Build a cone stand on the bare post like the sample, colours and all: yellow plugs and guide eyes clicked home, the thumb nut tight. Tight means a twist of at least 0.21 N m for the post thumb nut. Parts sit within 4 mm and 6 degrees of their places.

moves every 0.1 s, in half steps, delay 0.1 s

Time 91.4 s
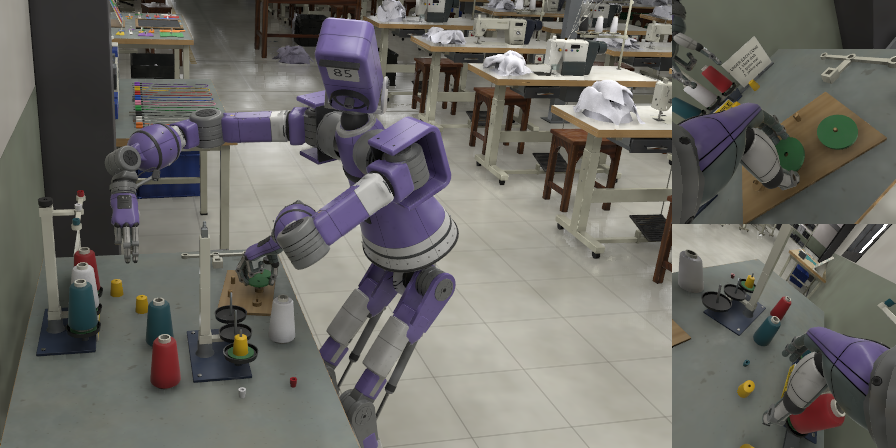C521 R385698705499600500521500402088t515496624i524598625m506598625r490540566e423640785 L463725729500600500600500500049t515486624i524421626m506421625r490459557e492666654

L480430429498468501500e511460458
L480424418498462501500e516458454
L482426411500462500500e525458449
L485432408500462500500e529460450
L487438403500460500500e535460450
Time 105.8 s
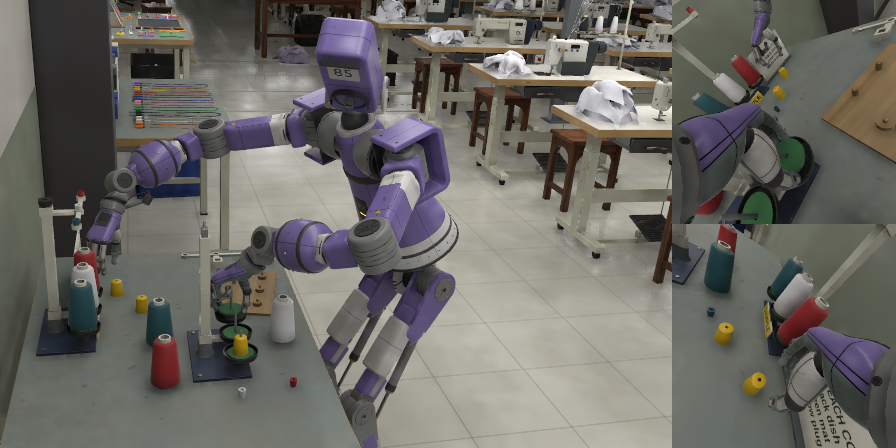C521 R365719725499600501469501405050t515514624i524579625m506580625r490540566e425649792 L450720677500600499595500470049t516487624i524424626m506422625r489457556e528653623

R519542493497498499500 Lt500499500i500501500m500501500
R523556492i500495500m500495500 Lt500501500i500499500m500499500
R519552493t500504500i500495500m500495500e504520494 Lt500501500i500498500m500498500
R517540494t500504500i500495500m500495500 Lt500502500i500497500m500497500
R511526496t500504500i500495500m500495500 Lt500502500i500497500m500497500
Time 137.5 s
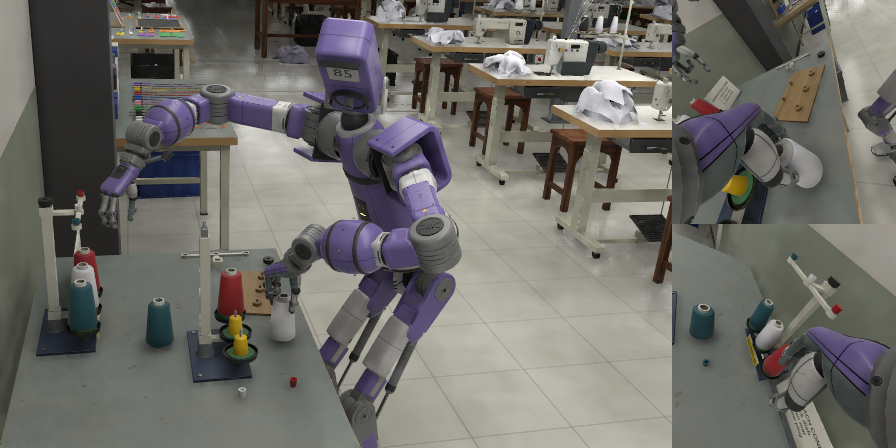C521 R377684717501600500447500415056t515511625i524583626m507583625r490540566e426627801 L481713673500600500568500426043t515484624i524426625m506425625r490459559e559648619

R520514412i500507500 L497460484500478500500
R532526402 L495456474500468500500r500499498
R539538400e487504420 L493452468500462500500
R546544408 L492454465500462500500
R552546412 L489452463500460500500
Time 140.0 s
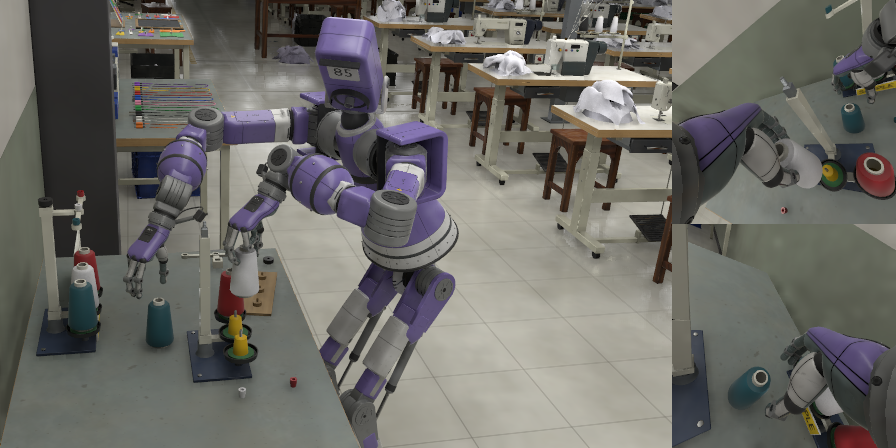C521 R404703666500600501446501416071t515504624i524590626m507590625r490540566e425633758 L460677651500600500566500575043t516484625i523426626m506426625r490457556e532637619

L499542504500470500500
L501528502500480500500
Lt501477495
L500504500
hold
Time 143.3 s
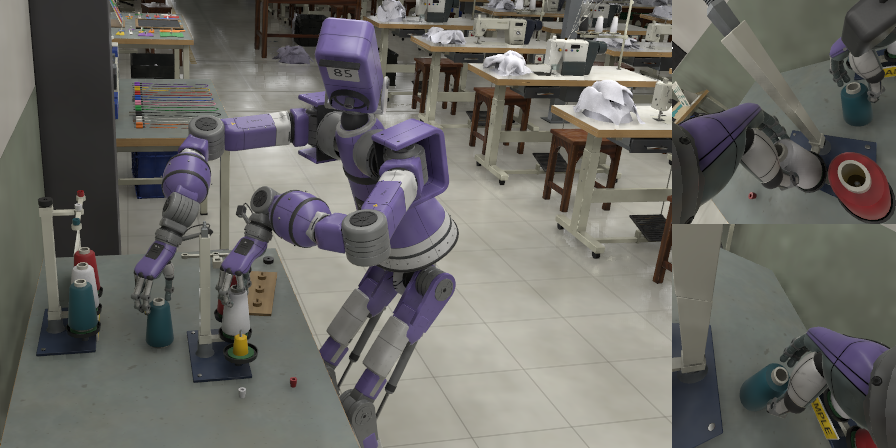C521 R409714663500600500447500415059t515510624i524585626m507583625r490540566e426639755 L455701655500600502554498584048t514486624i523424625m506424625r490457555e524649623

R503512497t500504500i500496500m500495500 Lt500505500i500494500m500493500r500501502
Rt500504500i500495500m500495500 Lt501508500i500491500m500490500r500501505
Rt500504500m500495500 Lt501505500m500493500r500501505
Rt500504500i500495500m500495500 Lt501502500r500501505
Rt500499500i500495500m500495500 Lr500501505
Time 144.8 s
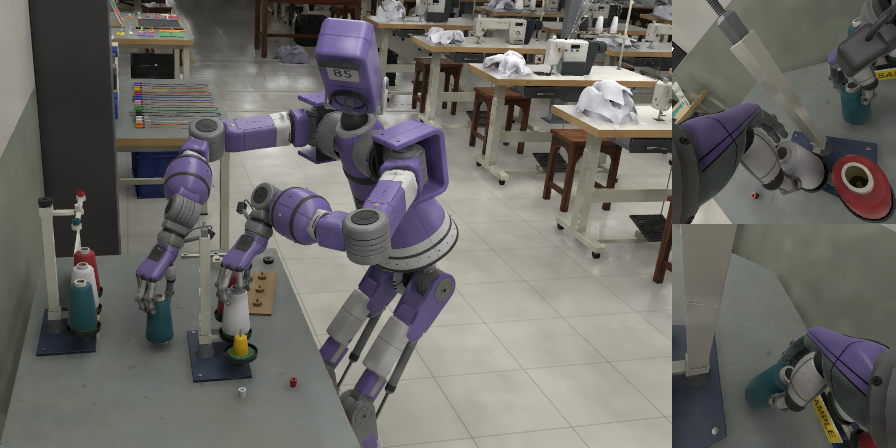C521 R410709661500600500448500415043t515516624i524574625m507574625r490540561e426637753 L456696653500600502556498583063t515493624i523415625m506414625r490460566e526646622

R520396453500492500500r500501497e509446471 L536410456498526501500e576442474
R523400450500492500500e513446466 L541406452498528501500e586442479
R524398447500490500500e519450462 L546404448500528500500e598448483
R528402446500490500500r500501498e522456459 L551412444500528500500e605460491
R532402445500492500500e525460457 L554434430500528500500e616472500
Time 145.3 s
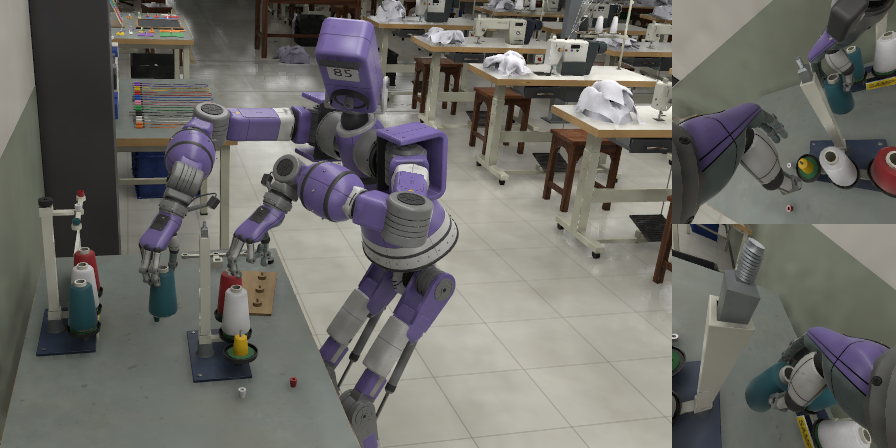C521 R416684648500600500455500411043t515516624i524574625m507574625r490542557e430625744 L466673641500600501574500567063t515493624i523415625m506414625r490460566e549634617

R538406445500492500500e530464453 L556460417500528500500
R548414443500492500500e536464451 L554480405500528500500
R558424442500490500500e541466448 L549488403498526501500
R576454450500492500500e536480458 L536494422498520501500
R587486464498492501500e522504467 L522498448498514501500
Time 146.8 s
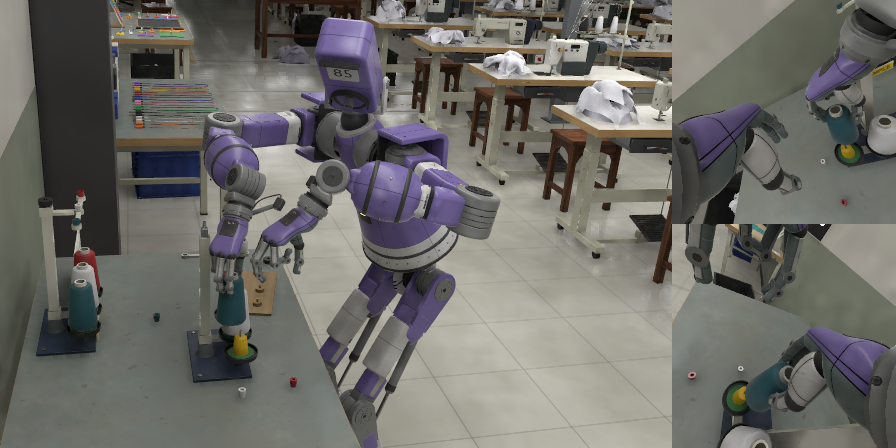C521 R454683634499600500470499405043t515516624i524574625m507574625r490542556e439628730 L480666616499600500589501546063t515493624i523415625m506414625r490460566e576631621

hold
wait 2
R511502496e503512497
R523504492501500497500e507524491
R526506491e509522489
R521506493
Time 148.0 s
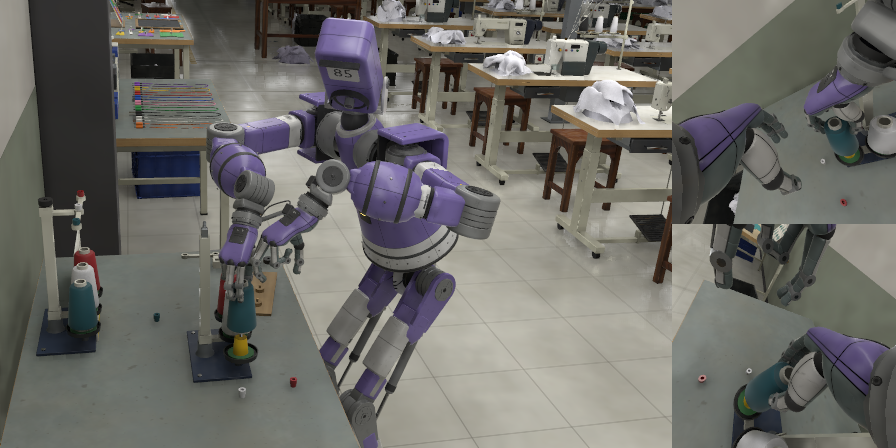C521 R460688633501600500470500405043t515516624i524574625m507574625r490542556e441636727 L480666616499600500589501546063t515493624i523415625m506414625r490460566e576631621

R500550500
R500550500500500500500
R500544500e506532498
R500532500e505534502
R500522500e503530503
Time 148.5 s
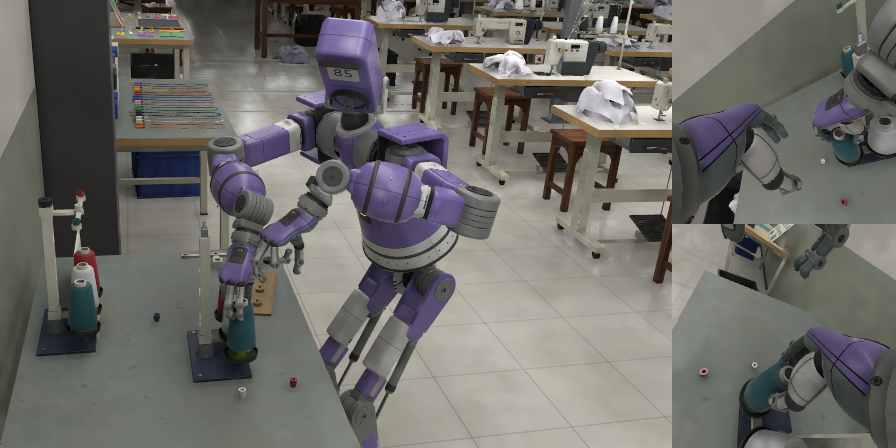C521 R460700633501600500470501405043t515516624i524574625m507574625r490542556e442645727 L480666616500600500589501546063t515493624i523415625m506414625r490460566e576631621

R500510500
hold
Rt503523495m499488497r500501500
hold
hold
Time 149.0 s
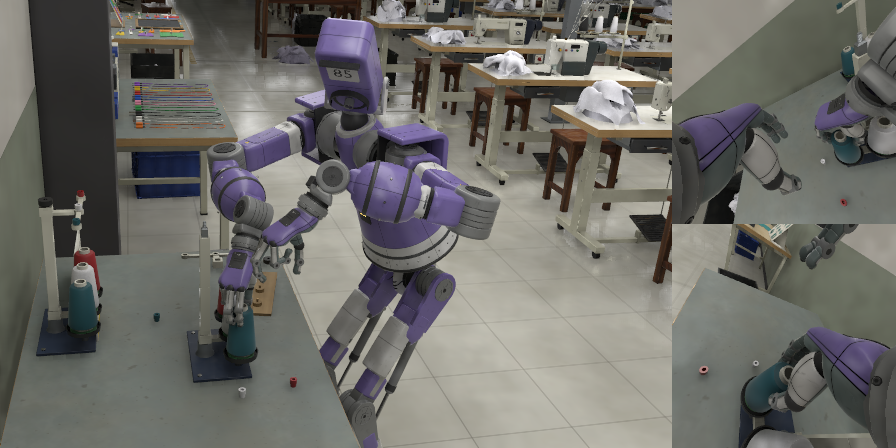C521 R460701633501600500470500405043t516516624i524575625m506574625r490543556e442647727 L480666616500600500589501546063t515493624i523415625m506414625r490460566e576632621

Rt501512498i499494499m500494498
Rt499500500i500499500m501500500r500499500
R500496500t499499500i500501500m501501500
R500494500t499499500i500502500m500502500
R501484502t500499500i500502500m500502500
R501470504t500498500i500503500m500503500
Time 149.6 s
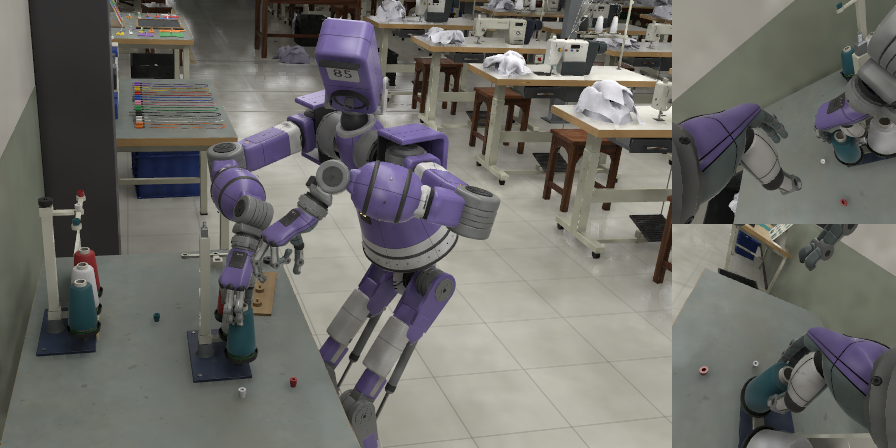C521 R460700633501600500470500405048t516514624i524576626m506576626r490542556e442646727 L480666616500600500589501546063t515493624i523415625m506414625r490460566e576632621

R498444513500498500500t500493500i500509500m500509500r500499504
R497422527502494499500t499494500m500509500r500499505
R497416552502492499500r500499505
R496422573502490499500r500499506e456456557
R490440592502490499500r500499505e452464574
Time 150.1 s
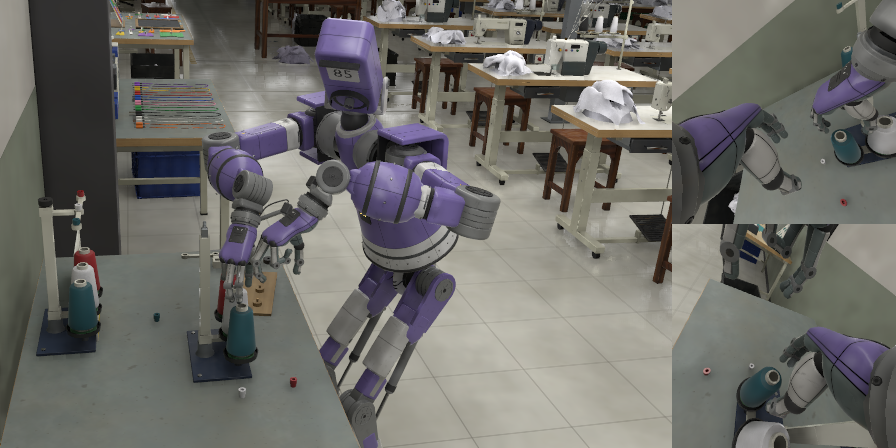C521 R459682642501600500475501403063t515507624i524585626m507586626r490541562e435637735 L480666616499600500589501546063t515493624i523415625m506414625r490460566e576632621

R487456602504490499500e454474586
R483476610504490499500t500501500e457488595
R479488611504488499500
R475508610504490499500
R472518607504490499500
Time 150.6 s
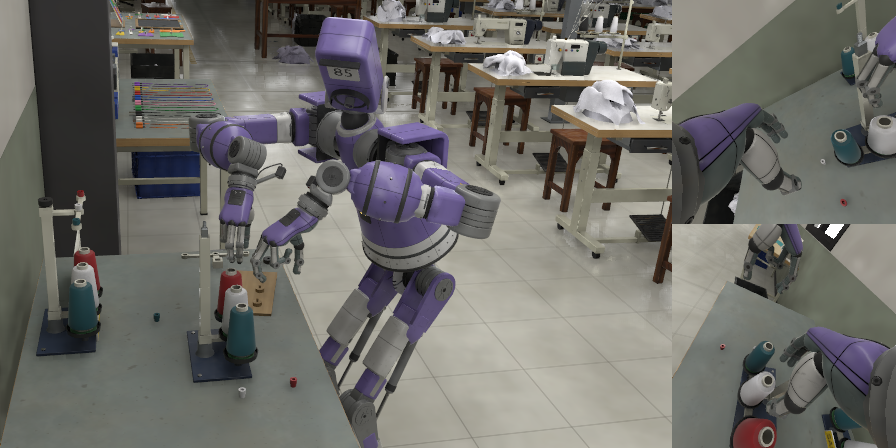C521 R456676667501600502483502401063t515508624i524586626m507586625r490540566e424635760 L480666616499600500589501546063t515493624i523415625m506414625r490460566e576631621

R468530609504490499500
R466538603504490499500e493516615
R463546602504490501500e502516616
R464550597504488499500e511516612
R463552595504488499500
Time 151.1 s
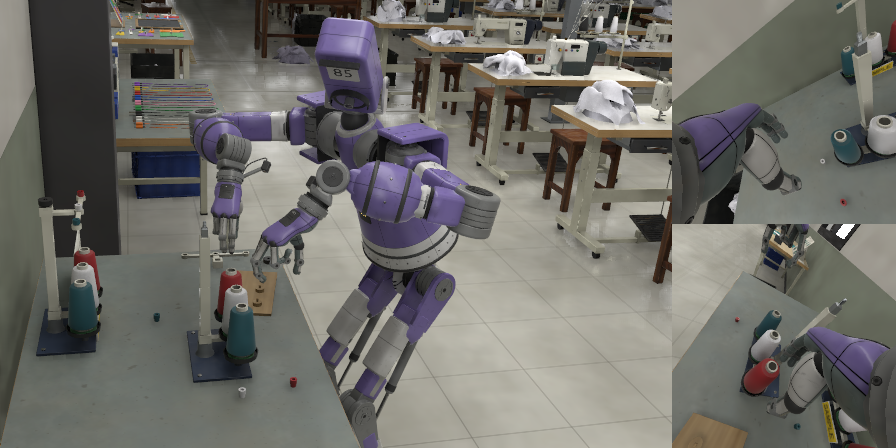C521 R447684693500600504492504400063t515508624i524586626m507586625r490540566e423639789 L480666616499600500589501546063t515493624i523415625m506414625r490460566e576631621

R461554596502490499500
R464554593502490499500
R464554593503490501500
R464552593503490501500
R466552597502490499500
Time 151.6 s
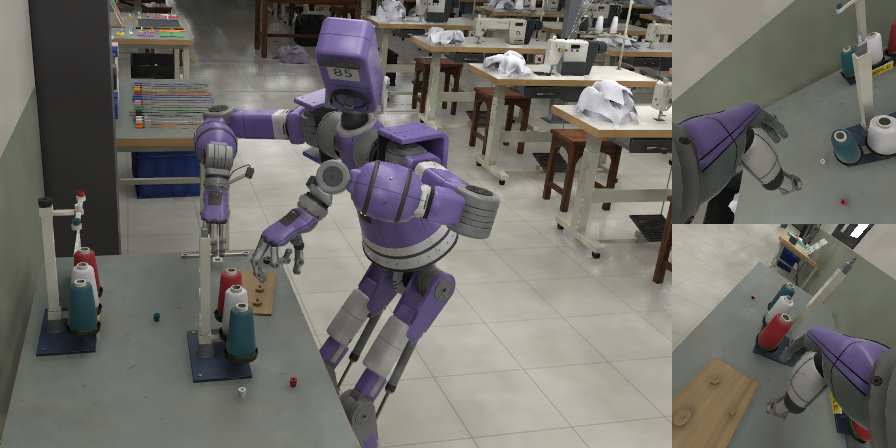C521 R438698717500600505501505400063t515508624i524586626m507586625r490540566e432642815 L480666616499600500589501546063t515493624i523415625m506414625r490460566e576631621

R466550598504490499500
R469546600504490501500
R472542603503490501500
R475540604503490501500
R477538603503490501500
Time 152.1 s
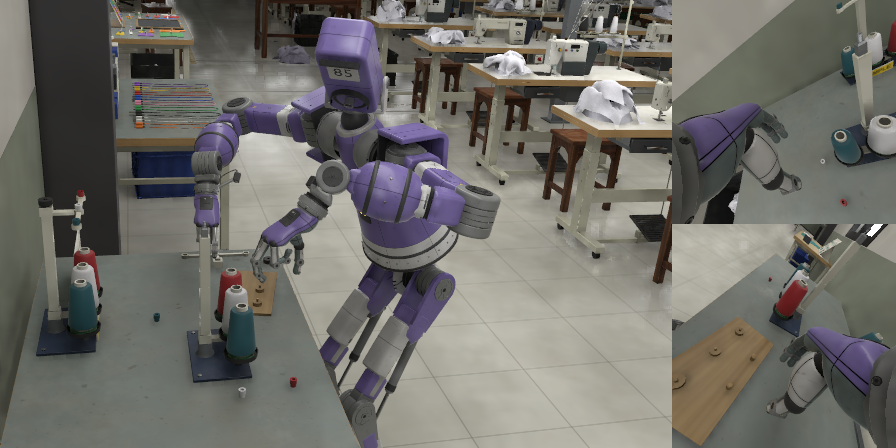C521 R430710743500600507510507401063t515508624i524586626m507586625r490540566e446640833 L480666616499600500589501546063t515493624i523415625m506414625r490460566e576631621

R479536605502490499500
R482534606502490499500
R487532596503490501500
R493530572503492501500
R499526545503494501500
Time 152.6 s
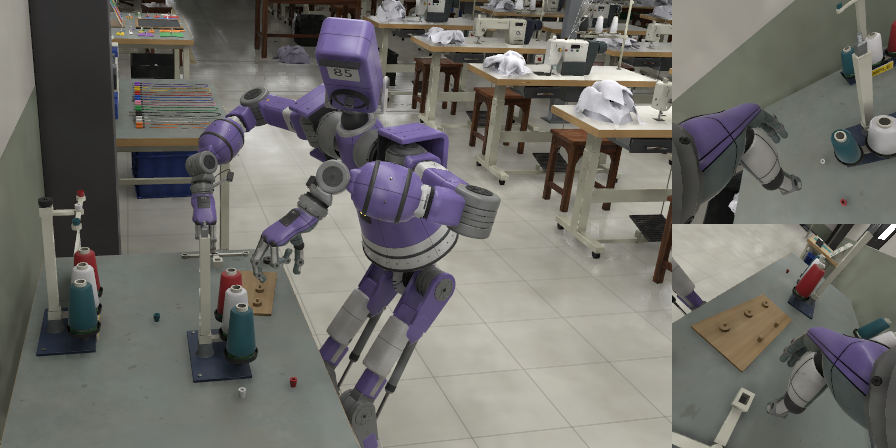C521 R425719770498600508519508402063t515508624i524586626m507586625r490540566e456635842 L480666616499600500589501546063t515493624i523415625m506414625r490460566e576631621

R499514522
hold
R500500500
hold
hold
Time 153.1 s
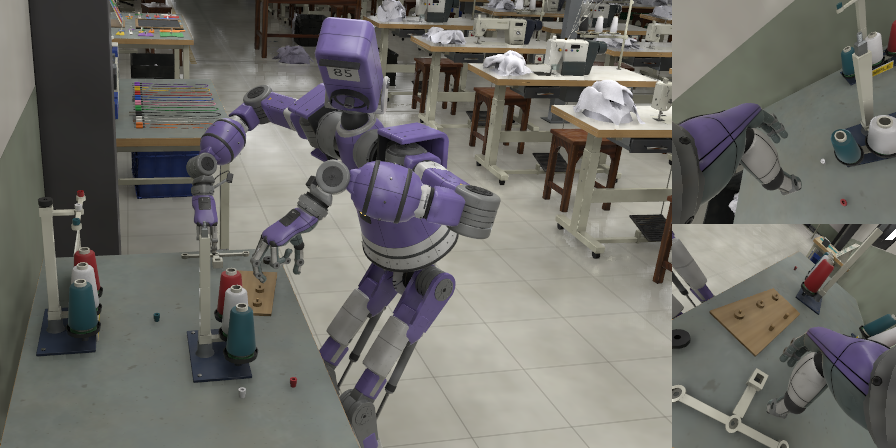C521 R425721773498600509520509402063t515508624i524586626m507586625r490540566e457635843 L480666616500600500589501546063t515493624i523415625m506414625r490460566e576631621

hold
hold
R506512500t500503500i500498500m500497500
R513526500t500505500i500495500m500495500
R517540500m500495500
R518544502497500499500t500504500i500495500m500495500
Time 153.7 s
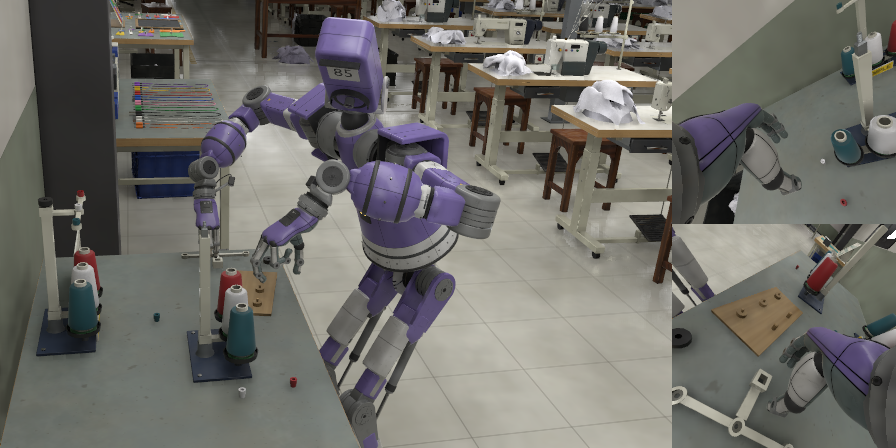C521 R427726773498600509520509402055t515512624i524582626m506582626r490540566e456636842 L480666616500600500589501546063t515493624i523415625m506414625r490460566e576631621

R518542502t500504500i500495500m500495500
R516536503t500504500i500495500m500495500
R511526502t500504500i500495500m500494500
R507518502t500504500i500495500m500495500
R503508501t500504500i500494500m500494500
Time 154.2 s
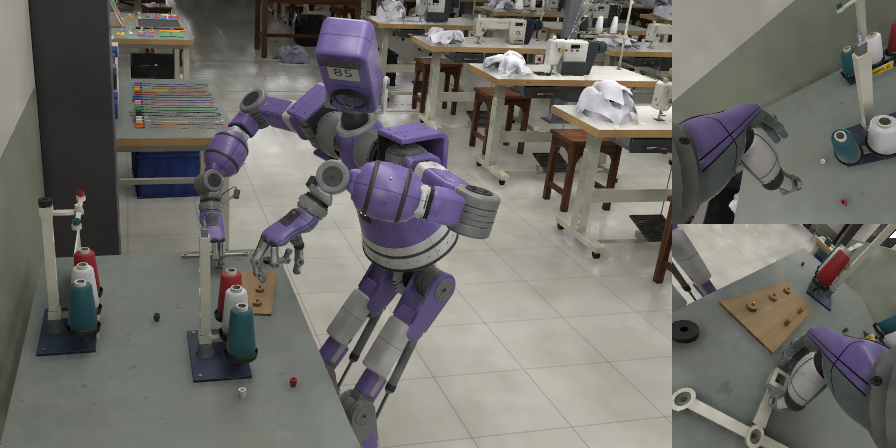C521 R431734773499600508520508402040t515518624i524573626m506573626r490540566e454638841 L480666616500600500589501546063t515493624i523415625m506414625r490460566e576631621

Rt500504500i500494500m500494500
Rt500504500i500494500m500494500
Rt500505500i500494500m500494500
Rt500505500i500494500m500494500
Rt500505500i500494500m500497500
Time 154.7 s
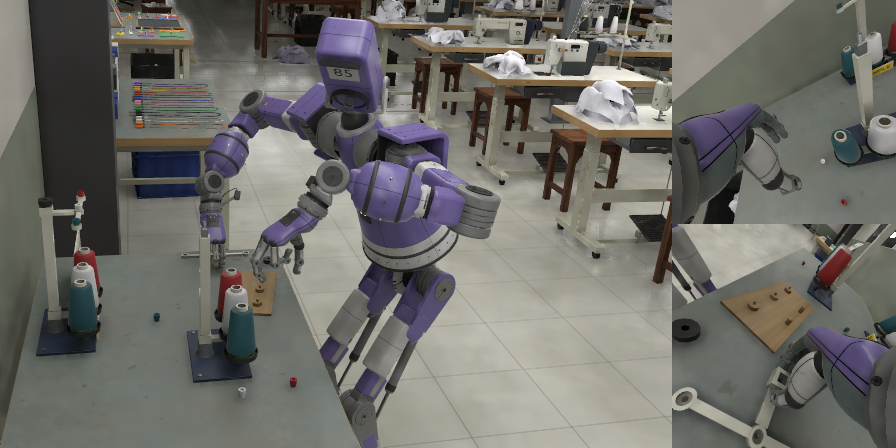C521 R431734773499600508520508402027t515523625i524565626m506565626r490540566e454638841 L480666616500600500589501546063t515493624i523415625m506414625r490460566e576631621

Rt500505500i500499500m500500499
R500500500t500506499i499496499m500496499
R500498500t501516496i498491497m499491497r500500498
R499486496t502526492i498486495m499486495r500500497
R497470492500502500500t503529490i498485495m499486494
R496442482500510500500t503530490i498484495m499485494r500500497
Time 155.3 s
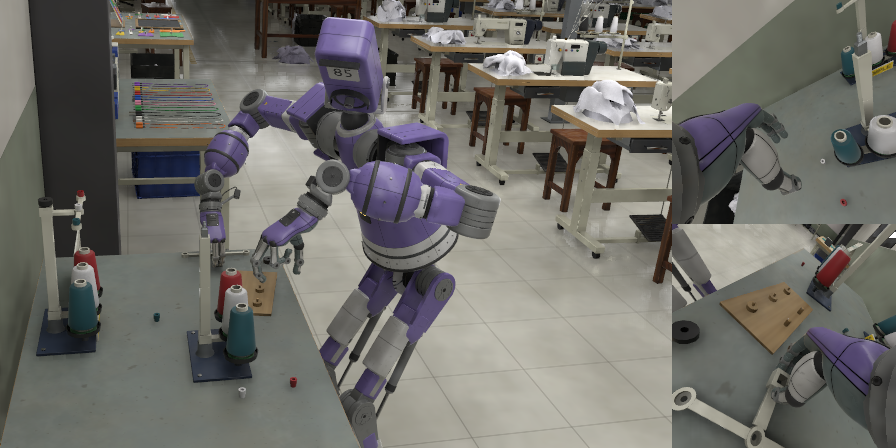C521 R431731773499600508520508402023t515525625i524563625m506563625r490540563e455637841 L480666616500600500589501546063t515493624i523415625m506414625r490460566e576631621

R494418470500518500500r500500497
R492402458500526500500
R491400448500532500500r500501497
R490404442500534500500
R492410433500534500500
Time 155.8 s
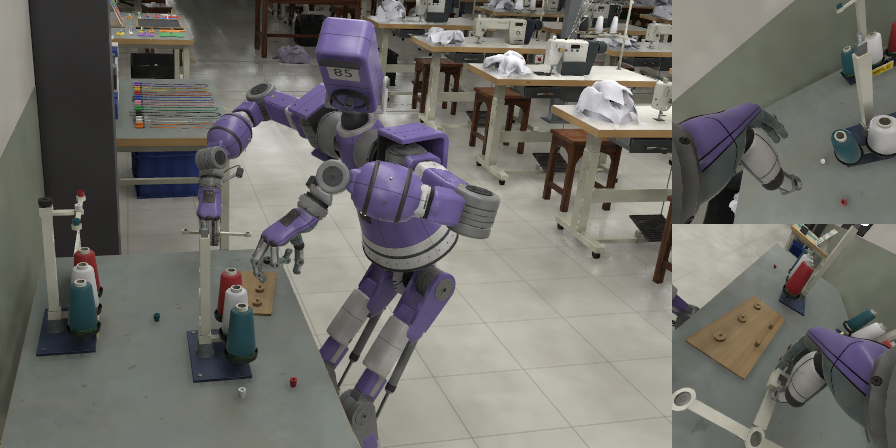C521 R429708762500600508497508400022t515525625i524562626m505562626r490541559e458633844 L480666616500600500589501546063t515493624i523415625m506414625r490460566e576631621

R493416424500534500500t502530489r500501498
R492424416499534498500
R493434407499534498500
R494444403500534500500r500501499
R496454398500534500500e420520416
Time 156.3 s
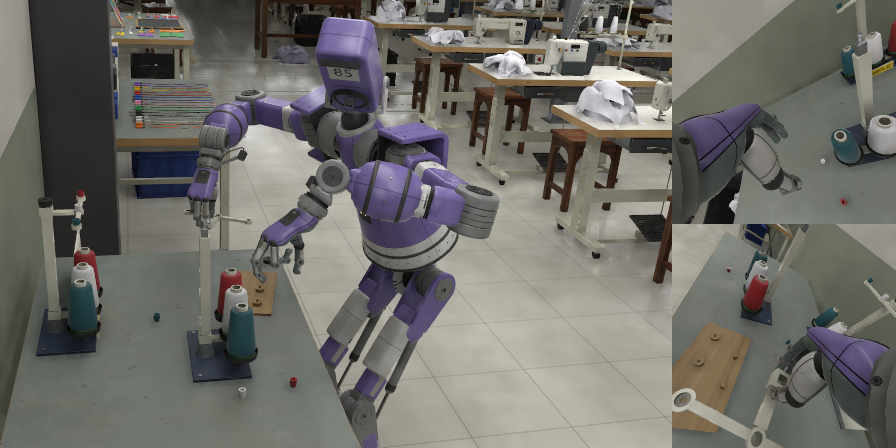C521 R427690740503600508468509405022t515525624i524562626m505562626r490542557e445638833 L480666616500600499589501546063t515493624i523415625m506414625r490460566e576631621

R497460393500534500500
R498466391500534500500
R500472390500534500500
R501474387500536500500
R502474391500534500500
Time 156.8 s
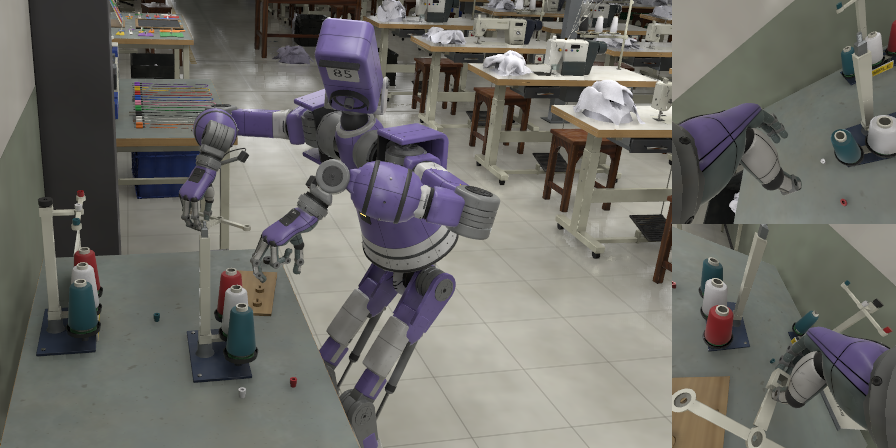C521 R427682712505600507441509419022t515525624i524562626m505562626r490543556e427641803 L480666616500600499589501546063t515493624i523415625m506414625r490460566e576632621

R504474391498534501500
R505472392498532501500e483486366
R509468391500534500500e493478365
R510460395500534500500e505470367
R514454400501534502500
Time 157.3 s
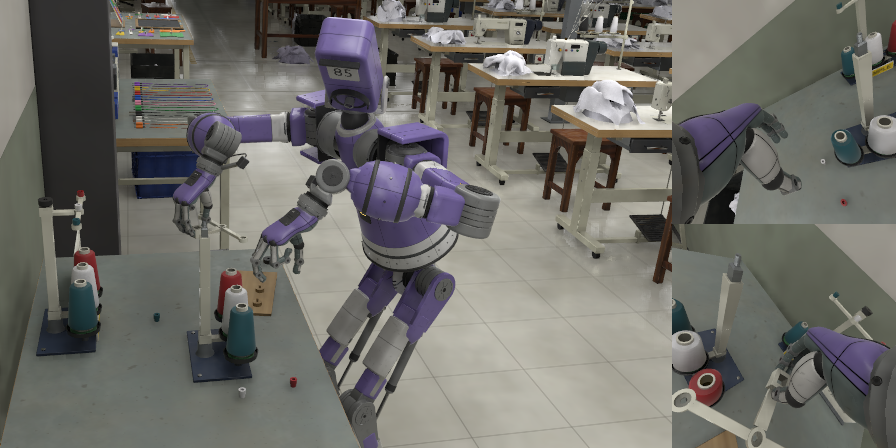C521 R428673685508600505420509441022t515525624i524562626m505562626r490543556e423638769 L480666616500600499589501546063t515493624i523415625m506414625r490460566e576631621

R518444405501532502500
R522432410498534501500e534448384
R522426418498534501500e542422401
R524420430500532500500e550396417
R524420441500528500500e555396432
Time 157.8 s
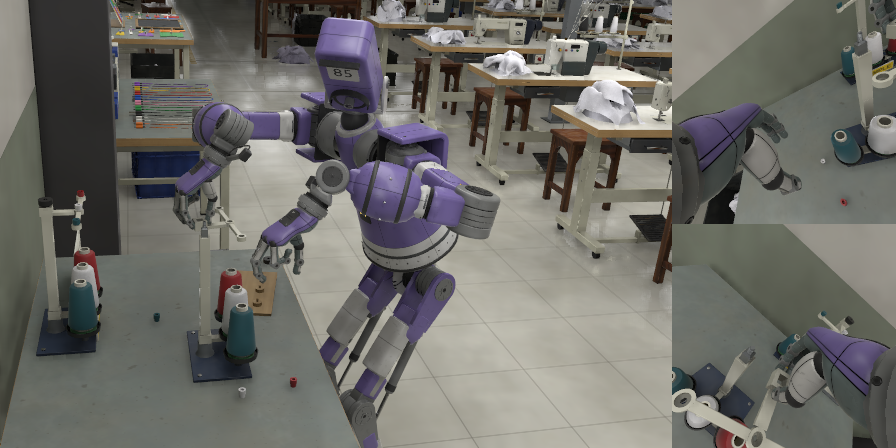C521 R434656663509600503406509466022t515525624i524562626m505562626r490543556e432621741 L480666616500600499589501546063t515493624i523415625m506414625r490460566e576631621

R519436457498522501500e549424451
R514456474499516503500e534454471
R507482489e518478485
hold
R498500501
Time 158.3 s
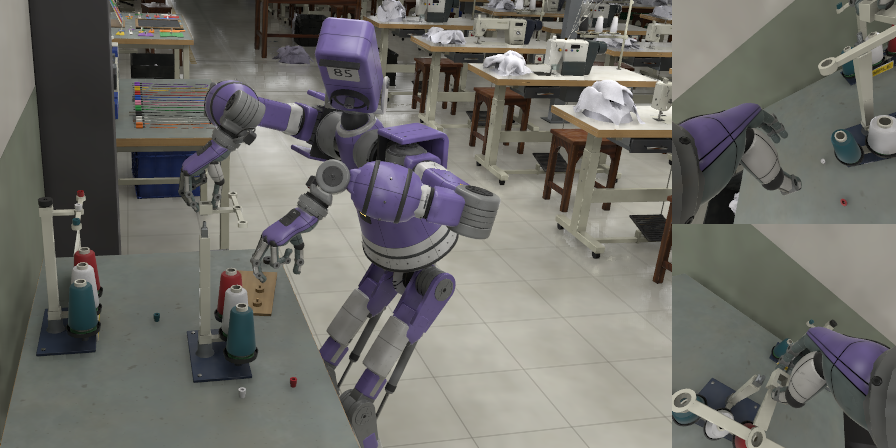C521 R437647656508600502403508478022t515525624i524562626m505562626r490543556e440609734 L480666616500600499589501546063t515493624i523415625m506414625r490460566e576631621

hold
hold
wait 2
R501502489
R501504478
R504506475
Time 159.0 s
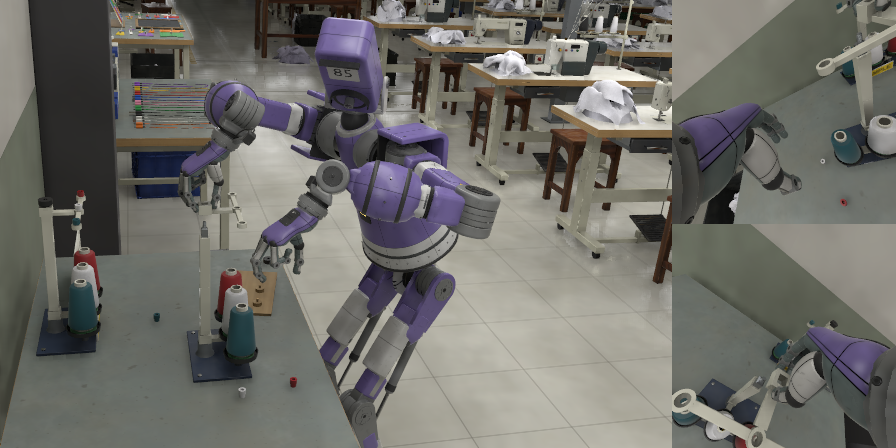C521 R437647654508600502403508478022t515525624i524562626m505562626r490543556e441609732 L480666616500600500589501546063t515493624i523415625m506414625r490460566e576631621

R504506480e514492487
R502506487e512488492
R499506492e506490500
R499516496
R499520498
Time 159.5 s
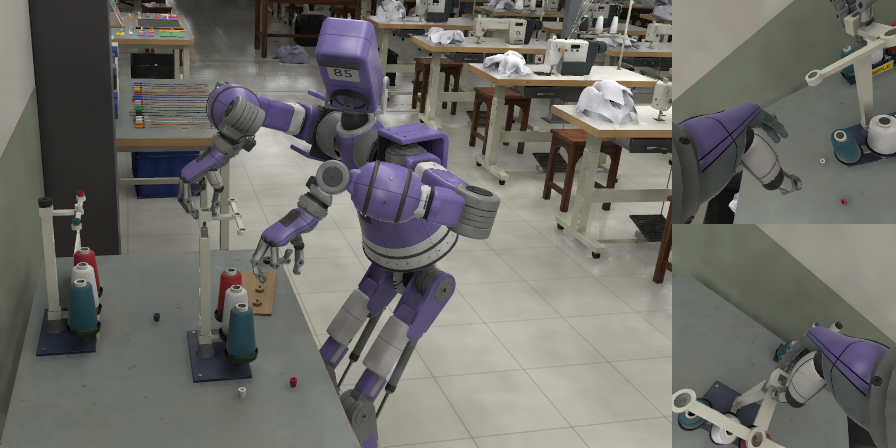C521 R437649651508600502403508478022t515525624i524562626m505562626r490543556e444608730 L480666616500600500589501546063t515493624i523415625m506414625r490460566e576631621

R500528500
R500524500
R501524502
R500522500
R500520500
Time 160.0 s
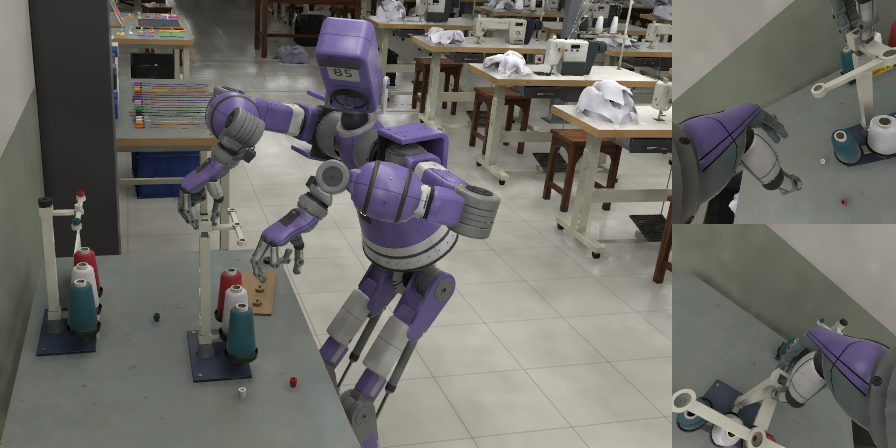C521 R437656651508600502403508478022t515525624i524562626m505562626r490543556e442612730 L480666616500600500589501546063t515493624i523415625m506414625r490460566e576631621

R500518500
R500512500
hold
hold
Rt501523493i498488495m500489495 Lt500497500i500503500m500503500
R500498500t500508499i499496499m500496499 Lt500495500i500505500m500505500
